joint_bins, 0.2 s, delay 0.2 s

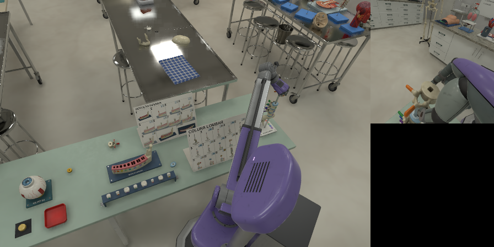R joints 74 106 279 -44 -97 113, 130 -787 395, -5 -43 -90, -99 13 -1, 27, tips 15 13 122, 15 75 123, 7 33 70, -8 29 64, -17 31 57. Torso joints 606. Base. Camera 3 490 1390, 36 -54 -76, -81 -58 3

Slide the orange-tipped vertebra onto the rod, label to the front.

128 127 128 128 129 127 32 128 128 128 128 128 128 128 128 128 128 128 128 128 128 128 128 128 128 128
